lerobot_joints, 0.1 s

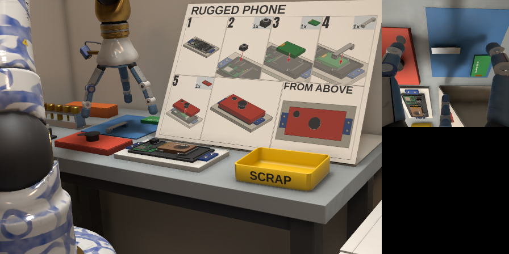R joints -36 31 -39 85 20 70 38, 552 78 60, 1 -1 -100, 72 -69 1, 142, tips 0 -82 147, 71 41 147, -70 41 147. Torso joints 404. Camera -543 -471 329, 91 33 -26, 32 -94 -6
{"j1.pos": -36.0, "j2.pos": 31.2, "j3.pos": -38.9, "j4.pos": 85.5, "j5.pos": 19.9, "j6.pos": 70.1, "j7.pos": 38.2, "grip.pos": 100, "thumb_x.pos": 0.0, "thumb_y.pos": -82.2, "thumb_z.pos": 146.6, "index_x.pos": 70.8, "index_y.pos": 40.9, "index_z.pos": 146.6, "middle_x.pos": -70.3, "middle_y.pos": 41.1, "middle_z.pos": 146.8, "t1.pos": 404.1}

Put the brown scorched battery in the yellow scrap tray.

{"j1.pos": -36.6, "j2.pos": 30.0, "j3.pos": -39.3, "j4.pos": 86.8, "j5.pos": 19.6, "j6.pos": 68.8, "j7.pos": 38.2, "grip.pos": 98, "thumb_x.pos": 0.0, "thumb_y.pos": -73.1, "thumb_z.pos": 146.6, "index_x.pos": 65.3, "index_y.pos": 37.9, "index_z.pos": 146.6, "middle_x.pos": -65.9, "middle_y.pos": 38.1, "middle_z.pos": 146.8, "t1.pos": 404.2}
